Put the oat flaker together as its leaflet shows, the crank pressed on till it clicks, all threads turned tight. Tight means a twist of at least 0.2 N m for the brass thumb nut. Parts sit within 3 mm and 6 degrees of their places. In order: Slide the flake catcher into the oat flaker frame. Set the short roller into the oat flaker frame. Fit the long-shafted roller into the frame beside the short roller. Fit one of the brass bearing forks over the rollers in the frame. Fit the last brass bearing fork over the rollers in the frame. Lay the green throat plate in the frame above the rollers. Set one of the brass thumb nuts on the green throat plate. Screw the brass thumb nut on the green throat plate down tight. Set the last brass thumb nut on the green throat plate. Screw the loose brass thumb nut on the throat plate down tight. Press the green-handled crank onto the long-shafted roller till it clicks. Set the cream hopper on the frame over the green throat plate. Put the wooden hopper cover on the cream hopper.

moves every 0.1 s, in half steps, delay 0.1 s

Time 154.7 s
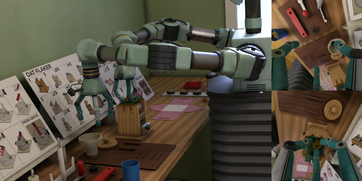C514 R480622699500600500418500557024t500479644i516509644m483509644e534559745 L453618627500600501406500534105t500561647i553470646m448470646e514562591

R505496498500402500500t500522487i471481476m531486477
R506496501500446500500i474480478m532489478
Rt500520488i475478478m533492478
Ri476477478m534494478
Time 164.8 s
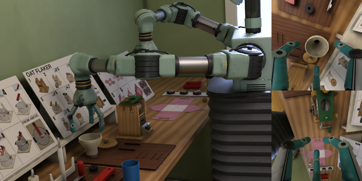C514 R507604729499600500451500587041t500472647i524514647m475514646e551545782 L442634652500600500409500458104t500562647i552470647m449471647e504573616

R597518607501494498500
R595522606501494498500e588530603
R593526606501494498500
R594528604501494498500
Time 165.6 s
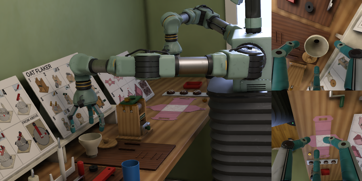C514 R539614767499600500445500583041t500471647i525515647m475514646e588556818 L442634653500600500409500458106t500562647i553469647m448470647e503573617

R591542600501494498500
R590544597501494498500
R589550597501494498500
R587554596501494498500
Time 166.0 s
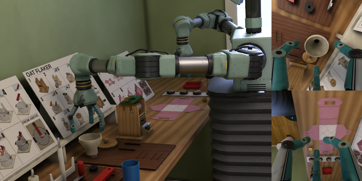C514 R552621782500600500442500582041t500471647i525515647m475514646e605562825 L442634653500600500409500458106t500562647i553469647m448470647e503573617

R588558594503494499500
R585562590503492499500
R582570587502492501500
R577578584500492500500
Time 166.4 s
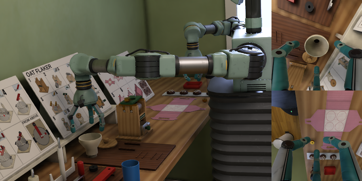C514 R566631798500600500439500579041t500471647i525515647m475514646e627574828 L442634653500600500409500458106t500562647i553469647m448470647e503573617

R569586574501494498500
R557588561503494499500
R542576543503496499500
R527558527
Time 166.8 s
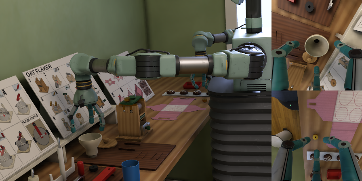C514 R578647811500600500436500577041t500471647i525515647m475514646e647587825 L442634653500600500409500458106t500562647i553469647m448470647e503573617

R514532513
R507514504
hold
hold
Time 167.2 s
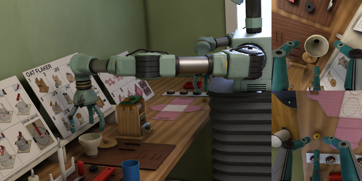C514 R579652813500600500436500577041t500471647i525515647m475514646e649588825 L442634653500600500409500458106t500562647i553469647m448470647e503573617

hold
R501496498
hold
L503498495
L501500494
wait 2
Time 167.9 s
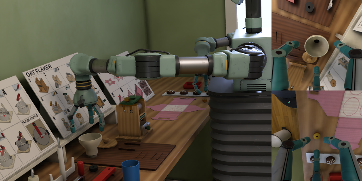C514 R579652813500600500436500577041t500471647i525515647m475514646e649588825 L442634652500600500409500458106t500562647i553469647m448470647e503573617

L504498497
hold
hold
hold
hold
L502498496
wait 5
R500496496
R499496493
hold
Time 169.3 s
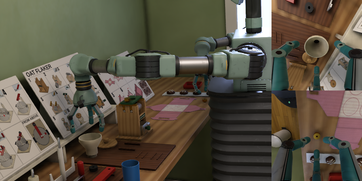C514 R579652813500600500436500577041t500471647i525515647m475514646e649588825 L442634652500600500409500458106t500562647i553469647m448470647e503573617

hold
hold
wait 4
R501504498
R500514496
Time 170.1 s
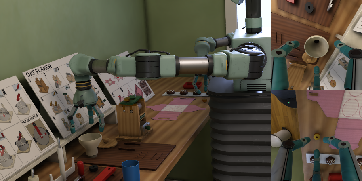C514 R579652812500600500436500577041t500471647i525515647m475514646e648587825 L442634652500600500409500458106t500562647i553469647m448470647e503573617

R500530496
R501542494500498500500t500503500i498498500m503499500
R502546496t500504499i495497498m504498499
R502544496t500502500i498499500m502499500
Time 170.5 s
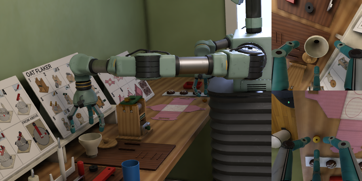C514 R579658812500600500435500576037t500474647i523513647m477513646e647587825 L442634652500600500409500458106t500562647i553469647m448470647e503573617

R502532496t500504499i495497499m504498499
R502520496t500503501i498499501m502499501
R501508498t500504500i496498500m503498500
R501502498500502500500t500504501i497498501m503498501
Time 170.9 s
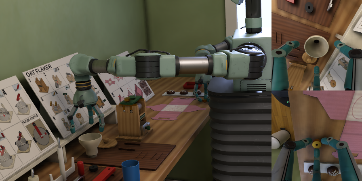C514 R579663812500600500435500576031t500477647i520512646m479512646e646587826 L442634652500600500409500458106t500562647i553469647m448470647e503573617

Rt500505500i496497500m504498500
Rt500505500i496497500m504498500
Rt500501500i495497500m504497500
Rt500502499i498499499m501499499
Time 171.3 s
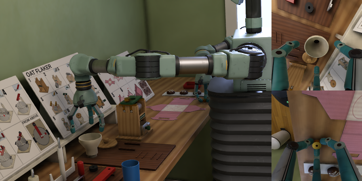C514 R579663812500600500436500577022t500481647i516509647m483510647e646587826 L442634652500600500409500458106t500562647i553469647m448470647e503573617

Rt500506497i494497496m506497497
Rt500510495i489494493m511494494
Rt500512495i486492493m514492493
hold
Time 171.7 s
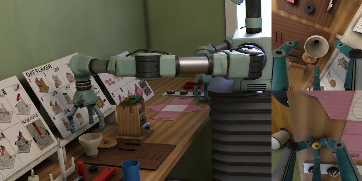C514 R579663812500600500436500577019t500483646i515509646m484510646e646587826 L442634652500600500409500458106t500562647i553469647m448470647e503573617

Rt500508497i489494495m512493494
Rt500507497i491495495m510494495
hold
Ri491495496
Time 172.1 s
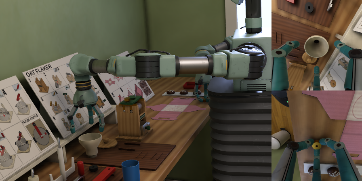C514 R579663812500600500436500577020t500483646i515508646m483510646e646587826 L442634652500600500409500458106t500562647i553469647m448470647e503573617

R501492498
R502484496
R497466492500498500500
R491442487500496500500
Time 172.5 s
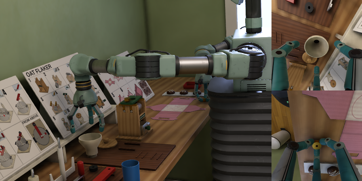C514 R579662811500600500435500576020t500483646i515509646m484510646e646587826 L442634652500600500409500458106t500562647i553469647m448470647e503573617

R477418473500492500500
R464402460500488500500
R449398444500486500500
R439400433500486500500
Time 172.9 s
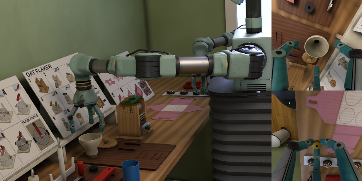C514 R573648806500600500431500573020t500483646i515509646m484510646e641584827 L442634652500600500409500458106t500562647i553469647m448470647e503573617

R432408425500486500500
R426414419500486500500
R423422416500486500500
R420426412500486500500
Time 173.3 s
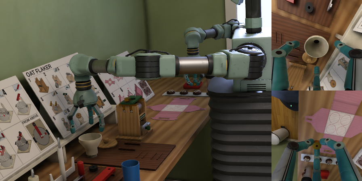C514 R561633794500600500426500567020t500483646i515509646m484510646e623575829 L442634652500600500409500458106t500562647i553469647m448470647e503573617

R419430411500488500500
R417434410500488500500
R415438410500488500500
R416442408499488502500
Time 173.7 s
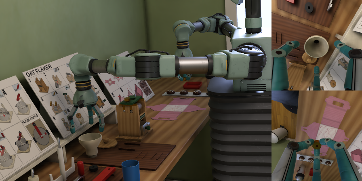C514 R549624781501600501422500562020t500483646i515509646m484510646e606567826 L442634652500600500409500458106t500562647i553469647m448470647e503573617

R416444408499488502500
R414446407499488502500
R414450407500488500500
R413454404500488500500
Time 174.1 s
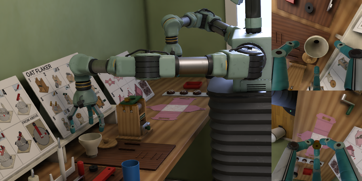C514 R533614764500600501417500556020t500483646i515509646m484510646e581557815 L442634652500600500409500458106t500562647i553469647m448470647e503573616

R413456404499488502500
R411458403499488502500
R410462405499488502500
R411468403500488500500
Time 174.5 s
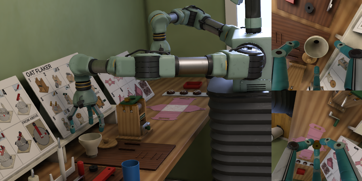C514 R518607748500600501413500550020t500483646i515509646m484510646e564551801 L441634652500600500409500458106t500562647i553469647m448470647e503573616

R410474403499486502500
R410480403499484502500
R409490404499484502500i489495494m511494494
R412504406499484502500t500509496i487494493m512493493
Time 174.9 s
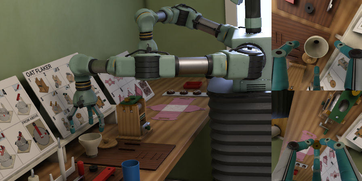C514 R502604732501600500409500542020t500483646i515509646m484510646e550548783 L441634652500600500409500458106t500562647i553469647m448470647e503573616

R421524415499484502500t500510496i486493493m514492493
R436542431499486502500
R455548451499490502500
R475544474
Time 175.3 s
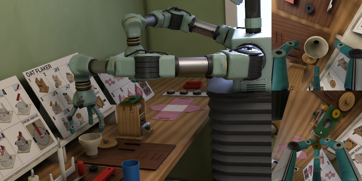C514 R490610719501600500406501535019t500483646i515508646m484510646e541552768 L441634652500600500409500458106t500562647i553469647m448470647e503573616

R490528488t500508496i489495494m512493494
R499514497t500506497i491496496m510494496
hold
hold
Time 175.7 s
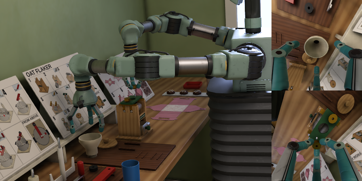C514 R488614717500600500406500534020t500483646i515509646m483510646e540554766 L441634652500600500409500458106t500562647i553469647m448470647e503573616

hold
R504498502
hold
R506500505
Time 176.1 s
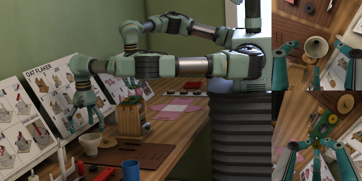C514 R488614717500600500406500534020t500483646i515509646m483509647e540554766 L441634652500600500409500458106t500562647i553469647m448470647e503573616

R505498507
hold
hold
R504498502
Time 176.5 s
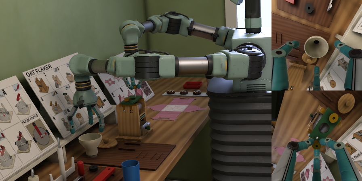C514 R489614718500600500406500534020t500483646i515509646m483509647e540555767 L441634652500600500409500458106t500562647i553469647m448470647e503573616

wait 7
R503498499
R503500495m511495494
R501504494
R502508496
R503510499
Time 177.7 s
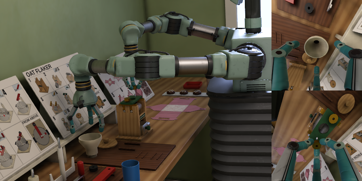C514 R488615717500600500406500534020t500483646i515509646m484510646e539555766 L441634652500600500409500458106t500562647i553469647m448470647e503573616

R504512502
R504512502
R504512502
R504512502
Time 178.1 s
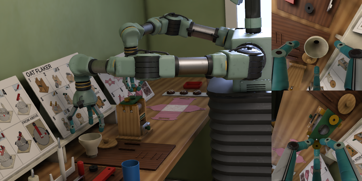C514 R488617717500600500406500534020t500483646i515509646m484510646e539557766 L441634652500600500409500458106t500562647i553469647m448470647e503573616

R504512502
R504512502
R504512502
R504512502
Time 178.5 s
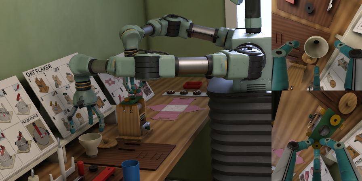C514 R488619717500600500406500534020t500483646i515509646m484510646e539558767 L441634652500600500409500458106t500562647i553469647m448470647e503573616

R504510500
hold
R504500500
Rt499507497i490495495m511493494
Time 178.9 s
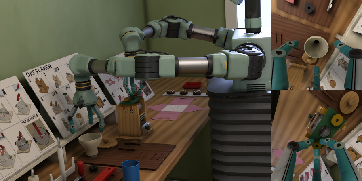C514 R488621717500600500406500534020t500483646i515509646m484510646e539559767 L441634652500600500409500458106t500562647i553469647m448470647e503573616

Rt499506498i491496496m511493495
Rt499507497i490495495
R504498500500510500500t499509496i487493493m514491493
R504498500500550500500t499511495i484492492m517490491
R504498500500594500500i484492491
R504498500500626500500t499510496i486493493m515491492
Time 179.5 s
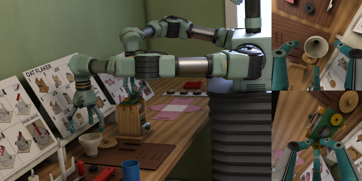C514 R488621717500600500412500547019t500484646i515508646m484510646e538559767 L441634652500600500409500458106t500562647i553469647m448470647e503573616

R504498500500640500500t499511495i484492491m517489490e494524499
R504498500499644502500t499510495
R504498500499646502500t499510495
R504498500500646500500t499510495m516489491
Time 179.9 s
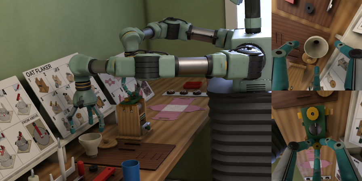C514 R488621717500600500470500595019t500484646i515509646m484511646e538562768 L441634652500600500409500458106t500562647i553469647m448470647e503573616

R506498501500644500500
R506498501500644500500e491530496
R507498499500644500500
R507498499498646499500t499511495i482494491m515488491
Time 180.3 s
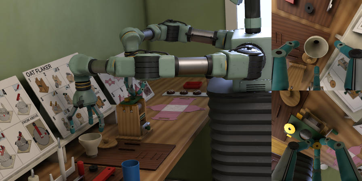C514 R488621717500600500540500592019t500484646i516508646m485511646e538565768 L441634652500600500409500458106t500562647i553469647m448470647e503573616

R505498498498646499500
R505498498500646500500
R506498496500644500500
R506498496500644500500e493532492
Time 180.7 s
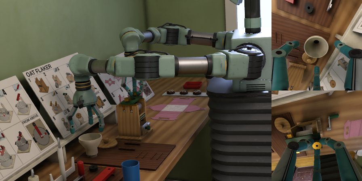C514 R488621717500600500597500522019t500483646i516508646m485510646e537570768 L441634652500600500409500458106t500562647i553469647m448470647e503573616

R506498496500644500500
R506498496498644499500i481495490m514489491
R506498496498646499500
R504498495498646499500
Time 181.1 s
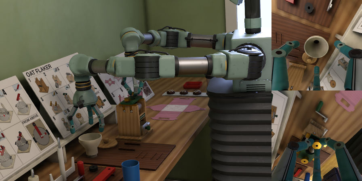C514 R488621718500600500583500444019t500483646i516507646m485509646e536574768 L441634652500600500409500458106t500562647i553469647m448470647e503573616

R504498495500646500500i482496491
R504498495500644500500
R504498497500644500500e495512491
R502498496500644500500e497506492
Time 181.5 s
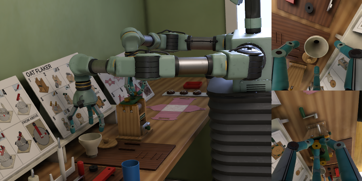C514 R488621717500600500515500401019t500482647i515508646m484509646e536578767 L441634652500600500409500458106t500562647i553469647m448470647e503573616

R502498496500644500500t500509496i488497495m511493494
R502498496500644500500t500503499i497499499m504498499
R503498499499624502500t500499500i501500500m500501500
R503498499499546502500t500498500i502501500m499501500
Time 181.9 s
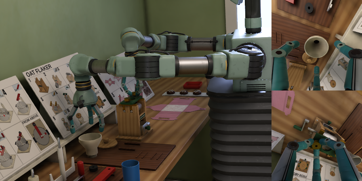C514 R488621717500600501446501416020t500482647i515508646m483509646e535579767 L442634652500600500409500458106t500562647i553469647m448470647e503573616

R503498499500456500500t500497500i503502500m498501500
R502498501500390500500t500495500i504503500m497502500
R504496502500362500500t500490500i508505501m492505500
R503496504500358500500t500490499i507505500m494504500
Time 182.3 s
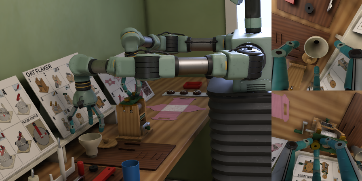C514 R488622716500600501455500411029t500476647i519510646m480511646e535577767 L441634652500600500409500458106t500562647i553469647m448470647e503573616

R504498502500356500500t500495499i505504500
R504498502500356500500
R504498502500356500500t500502500
R504496502500356500500
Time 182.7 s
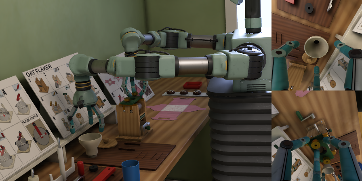C514 R488622717500600501525501403042t500469646i524514646m475514646e536573768 L441634652500600500409500458106t500562647i553469647m448470647e503573616

R504496502500356500500
R504496502500356500500
R504498502500354500500
R504498502500354500500e499484493
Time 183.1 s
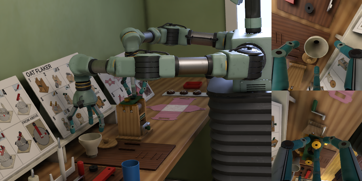C514 R488621717500600500592500462042t500471646i525514646m475514646e537567768 L441634652500600500409500458106t500562647i553469647m448470647e503573616

R504498502500356500500
R502496501500356500500
R502498501500356500500
R504496502500356500500
